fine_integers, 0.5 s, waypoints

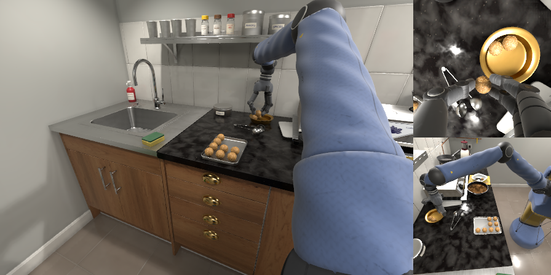R 661 -980 91, 5 9 -99, -50 -86 -10, 27, tips 0 -25 177, 15 25 178, -15 25 178. Base. Head -43 26. Camera 122 -71 421, 66 -61 -44, -68 -73 0
66123,-97998,9088,-29347,7916,-393,2681,0,-2473,17662,1517,2453,17806,-1517,2464,17767,0,0,0,-7512,4486

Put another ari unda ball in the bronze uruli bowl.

67389,-103968,8088,-29321,8207,-447,1196,0,-1702,17441,1517,1791,17622,-1517,1912,17592,1,6,10,-7494,4512
